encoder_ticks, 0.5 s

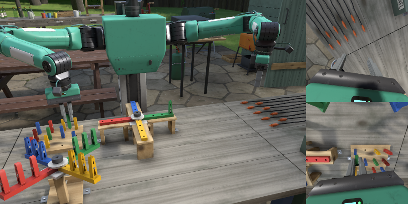R joints 107 61 -109 108 -84 83 36, 550 -339 135, 1 0 -100, 17 -99 0, 11. L joints 116 71 -111 101 -81 92 -99, 544 459 195, 0 0 -100, 78 -63 0, 68. Torso joints 568. Base. Camera 1353 -203 566, -87 21 -44, 24 97 -1
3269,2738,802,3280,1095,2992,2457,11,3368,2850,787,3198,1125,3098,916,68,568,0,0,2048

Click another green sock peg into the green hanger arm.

3262,2583,851,3296,1134,2996,2292,0,3366,2851,787,3199,1124,3096,916,68,570,0,0,2048
